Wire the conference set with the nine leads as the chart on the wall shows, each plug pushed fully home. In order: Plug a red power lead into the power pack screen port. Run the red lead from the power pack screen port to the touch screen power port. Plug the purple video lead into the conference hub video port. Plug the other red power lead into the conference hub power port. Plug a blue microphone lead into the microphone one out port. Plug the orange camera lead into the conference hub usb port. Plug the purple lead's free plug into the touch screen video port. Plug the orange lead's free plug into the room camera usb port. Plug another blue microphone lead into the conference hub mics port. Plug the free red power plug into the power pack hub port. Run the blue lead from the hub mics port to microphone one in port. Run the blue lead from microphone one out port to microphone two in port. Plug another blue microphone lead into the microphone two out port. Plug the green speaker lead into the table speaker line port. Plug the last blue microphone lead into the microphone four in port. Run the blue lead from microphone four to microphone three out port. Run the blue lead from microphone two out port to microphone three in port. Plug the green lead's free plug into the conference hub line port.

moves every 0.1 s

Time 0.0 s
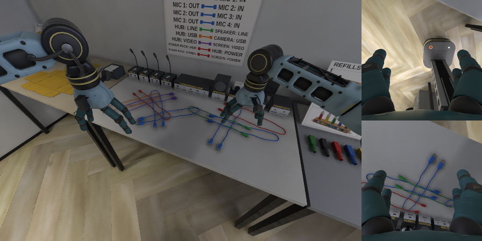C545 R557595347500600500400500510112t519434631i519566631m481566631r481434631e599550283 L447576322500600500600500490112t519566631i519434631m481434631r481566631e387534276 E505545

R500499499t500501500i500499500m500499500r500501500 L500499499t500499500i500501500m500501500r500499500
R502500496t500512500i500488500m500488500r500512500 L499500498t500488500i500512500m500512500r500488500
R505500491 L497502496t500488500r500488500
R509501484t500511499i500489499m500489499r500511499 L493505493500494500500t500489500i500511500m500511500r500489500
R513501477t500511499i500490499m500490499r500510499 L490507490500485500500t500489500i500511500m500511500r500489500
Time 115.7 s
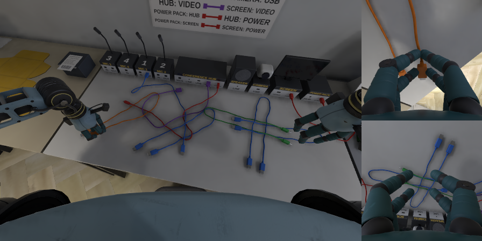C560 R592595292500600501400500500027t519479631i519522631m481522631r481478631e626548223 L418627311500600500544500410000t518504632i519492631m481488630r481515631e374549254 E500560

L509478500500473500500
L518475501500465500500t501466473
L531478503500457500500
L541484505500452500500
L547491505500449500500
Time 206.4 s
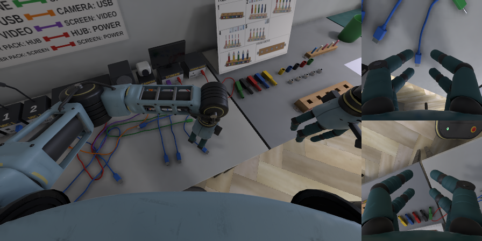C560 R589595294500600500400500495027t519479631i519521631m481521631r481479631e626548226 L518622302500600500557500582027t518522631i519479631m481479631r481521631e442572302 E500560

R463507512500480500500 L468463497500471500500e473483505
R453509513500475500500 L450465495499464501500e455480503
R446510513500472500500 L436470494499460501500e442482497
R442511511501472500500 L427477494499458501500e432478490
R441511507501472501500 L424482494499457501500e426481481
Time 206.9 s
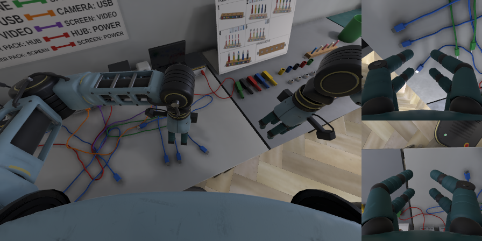C560 R568600299501600500409501459027t519479631i519521631m481521631r481479631e626548247 L495609300501600501506499600027t518522631i519479631m481479631r481521631e422565301 E500560

R441511503501472501500 L423485494499457501500
R441511499500471501500 L423486495499457501500
R441511494500471501500e474504558 L422487497499457501500
R441511490500471501500e469502556 L422488500499457501500
R442511486500471501500 L422488502499457501500
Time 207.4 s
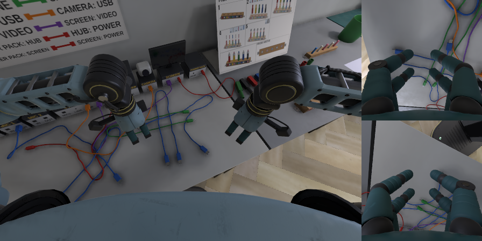C560 R543605298500600500435500424027t519479631i519521631m481521631r481479631e617550272 L463603299501600501445500583027t518522631i519479631m481479631r481521631e391559284 E500560

R443511485500471501500 L422488503499457501500
R443512485500470501500 L422488501499458501500
R443512486500470501500 L423488499499458501500
R443512488501469501500 L423488493499458501500
R443512490500470501500 L425488487499459501500
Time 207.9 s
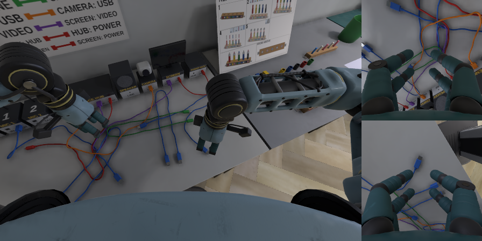C560 R519610293501600500474500403027t519479631i519521631m481521631r481479631e597553294 L430598299501600500406501535027t518522631i519479631m481479631r481521631e374550252 E500560

R447511493501473501500 L431489483500462501500
R453510495500478501500 L440490482500468501500
R464508497501486501500 L455492482500479501500
R474506498500493501500 L470494484
R486503499 L484496489
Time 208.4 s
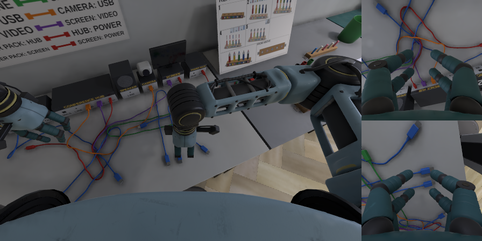C560 R502614291501600500499500400027t519479631i519521631m481521631r481479631e578556303 L409594293501600500400501500027t518522631i519479631m481479631r481521631e374542226 E500560

L494498494
R499500500
hold
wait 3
R502500499 L502499499
hold
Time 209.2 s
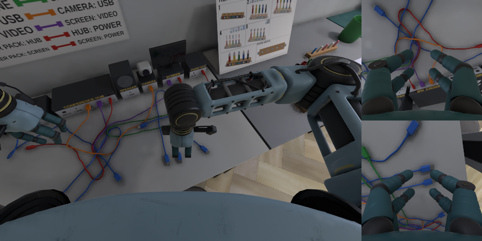C560 R501614292500600500499500400027t519479631i519521631m481521631r481479631e576557303 L408594292500600500400500500027t518522631i519479631m481479631r481521631e374541223 E500560

R502500499
hold
hold
B500501502
B500502509
R501499499 B500505518
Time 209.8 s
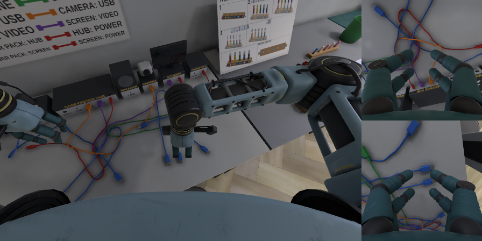C560 R501614291500600500499500400027t519479631i519521631m481521631r481479631e576557303 L408594292500600500400500500027t518522631i519479631m481479631r481521631e374541223 E500560

B501508528
B501511538
B501513548
B500516555
B501518562
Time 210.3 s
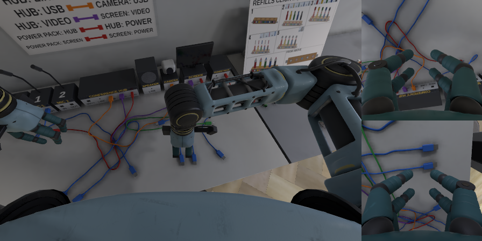C560 R501614291500600500499500400027t519479631i519521631m481521631r481479631e576557303 L408594292500600500400500500027t518522631i519479631m481479631r481521631e374541223 E500560

B501519569
B501521575
B500522578
B500523581
L501499498 B500523583
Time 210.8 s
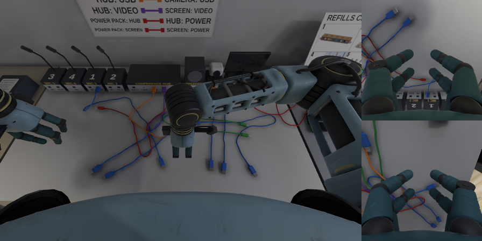C560 R501614291500600500499500400027t519479631i519521631m481521631r481479631e576557303 L408594292500600500400500500027t518522631i519479631m481479631r481521631e374541223 E500560

B500524584
B500523583
B501523581
B501522577
B501521573
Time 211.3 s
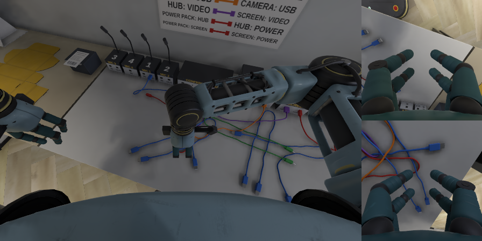C560 R501614291500600500499500400027t519479631i519521631m481521631r481479631e577557303 L408594292500600500400500500027t518522631i519479631m481479631r481521631e374541223 E500560

B500519567
B500517561
B500515554
B501512546
B501510536
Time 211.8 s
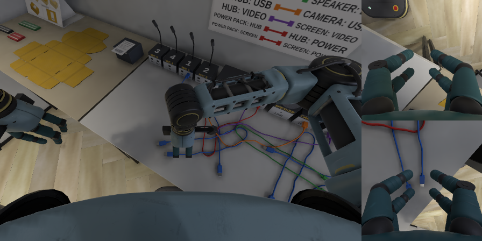C560 R501614292500600500499500400027t519479631i519521631m481521631r481479631e577557303 L408594292500600500400500500027t518522631i519479631m481479631r481521631e374541223 E500560

B501508526
B500505517
hold
hold
hold
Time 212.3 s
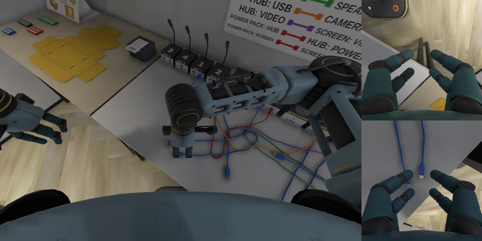C560 R501614292500600500499500400027t519479631i519521631m481521631r481479631e577557303 L408594292500600500400500500027t518522631i519479631m481479631r481521631e374541224 E500560

hold
hold
hold
hold
hold
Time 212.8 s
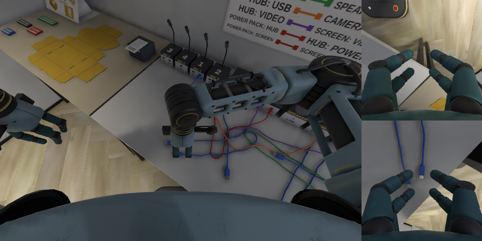C560 R501614291500600500499500400027t519479631i519521631m481521631r481479631e576557303 L408594292500600500400500500027t518522631i519479631m481479631r481521631e374541223 E500560

hold
hold
R501508499500501500500
R502517498500502500500
R503528498500504500500
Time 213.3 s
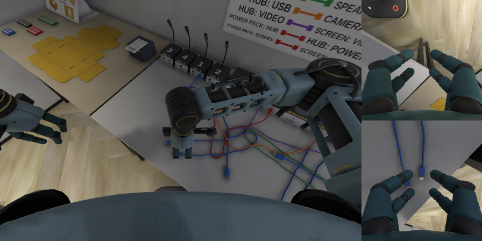C560 R501618291500600499498499400027t519479631i519521631m481521631r481479631e576558303 L408594292500600500400500500027t518522631i519479631m481479631r481521631e374541223 E500560

R504534497501504500500
R504538498501505500500
R503539498501504501500
R502537498500503501500
R502533498500502501500
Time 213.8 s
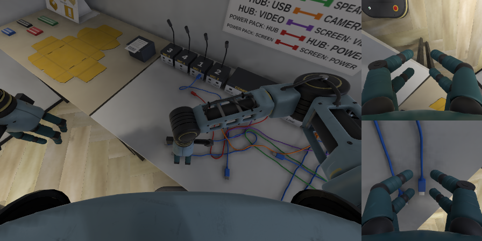C560 R502634291500600500492500400027t519479631i519521631m481521631r481479631e577565301 L408594292500600500400500500027t518522631i519479631m481479631r481521631e374541223 E500560

R502522499
R502512499t500506500i500495500m500496500r500505500
hold
Rt500506500i500495500m500496500r500505500
Rt500506500i500495500m500496500r500505500
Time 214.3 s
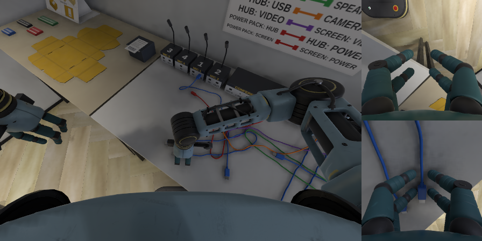C560 R502638291500600500491500400016t519484631i519517631m481518631r481484631e577568301 L408594292500600500400500500027t518522631i519479631m481479631r481521631e374541223 E500560

Rt500506500i500495500m500496500r500505500
Rt500506500i500495500m500496500r500505500
Rt500506500i500495500m500501500r500501500
Rt500506500i500495500m500501500
Rt500505500i500495500
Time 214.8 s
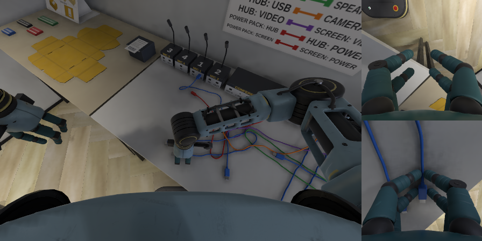C560 R502638291500600500491500400002t519493632i519510631m481517631r481486632e577568301 L408594292500600500400500500027t518522631i519479631m481479631r481521631e374541223 E500560

Rt500506500i500495500
Rt500507499i500494500
Rt500505499i500495499
Rt500516491i500478488m500479491r500521490
Rt500528482i500462472m500462478r500538476
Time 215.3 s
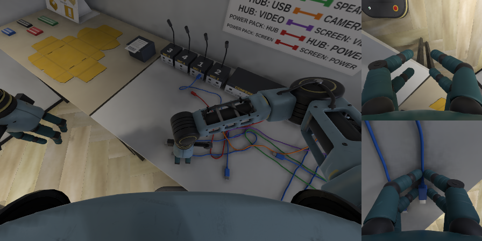C560 R502638291500600500491500400000t519494633i519509632m481515631r481488631e577568301 L408594292500600500400500500027t518522631i519479631m481479631r481521631e374541223 E500560

Rt500536472i500453456m500454463r500545461
R500500498i500454458m500455464r500544462
R500497498
R501491499t499534474
R501485499
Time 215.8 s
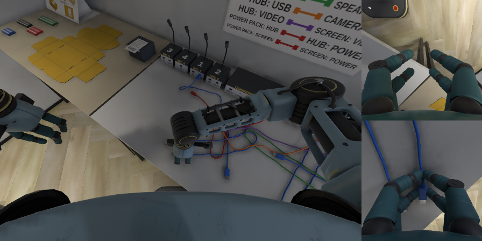C560 R502636291500600500491500400000t519495632i519508632m481514631r481489631e577568301 L408594292500600500400500500027t518522631i519479631m481479631r481521631e374541223 E500560

R501480499
R501477499
R501479499
R500483499
hold
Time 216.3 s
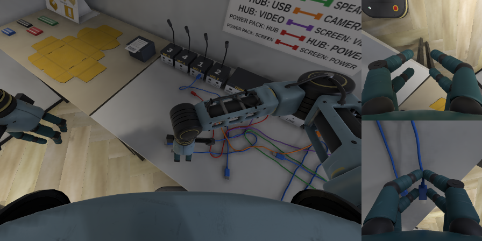C560 R502628291500600500491500400000t519495632i519508632m481514631r481489631e578564302 L408594292500600500400500500027t518522631i519479631m481479631r481521631e374541223 E500560

hold
R501499499
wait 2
R502490501500507499500
R504480504500515499500
R512473515500525499500
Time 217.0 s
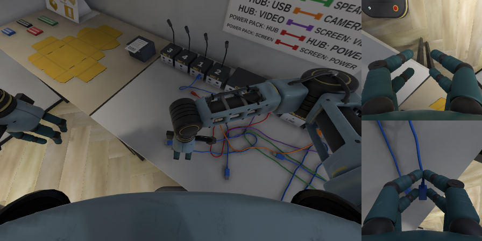C560 R503624292500600500481500402000t519495631i519508631m481514631r481489631e578563302 L408594292500600500400500500027t518522631i519479631m481479631r481521631e374541223 E500560

R521473527501533500500
R532480540500541500500e533487490
R539489549500547500500
R543497555500549500500
R545501556500550500500
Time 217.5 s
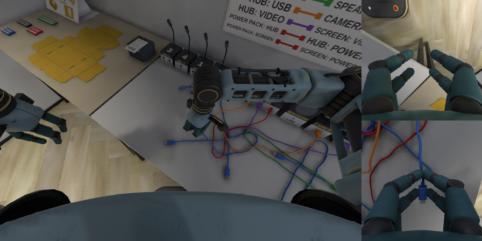C560 R517617311500600499426500433000t519495631i519508631m481514631r481489631e591558297 L408594292500600500400500500027t518522631i519479631m481479631r481521631e374541223 E500560

R546504556501550499500
R546506556501550499500
R545509557501550499500
R544511557501550500500e507500495
R543516556501550500500
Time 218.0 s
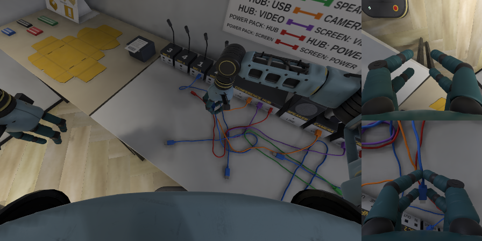C560 R536621336500600499400500502000t519495631i519508632m481514631r481489631e598559292 L408594292500600500400500500027t518522631i519479631m481479631r481521631e374541223 E500560

R542520554501550499500
R538523549501546499500
R533523543501539499500
R525520533501525499500
R518516523
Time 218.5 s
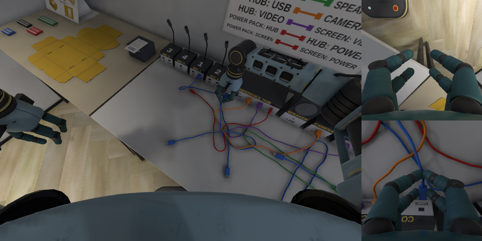C560 R551630355500600498417501556000t519496631i519508632m481514631r481489631e595562294 L408594292500600500400500500027t518522631i519479631m481479631r481521631e374541223 E500560

R510510513502504500500
hold
hold
hold
hold
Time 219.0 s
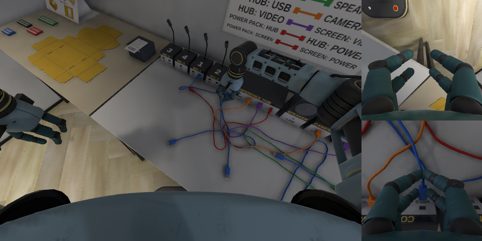C560 R552632357500600500418500558000t519496631i519508632m481514631r481489631e594563294 L408594292500600500400500500027t518522631i519479631m481479631r481521631e374541223 E500560

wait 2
R502499501501499499500
R503500502502499498500
R504500504502498498500
R504500504502499499500t500533475
R504499504
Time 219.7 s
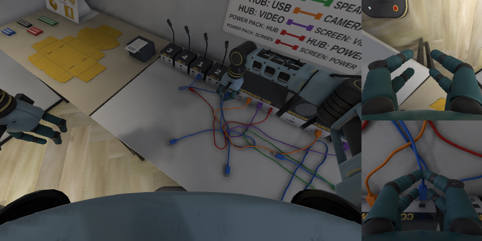C560 R553632358502600501417501556000t519496631i519508632m481514631r481489631e594563294 L408594292500600500400500500027t518522631i519479631m481479631r481521631e374541223 E500560

R504499504
R504499504
R504500504
R504500504
R504500504
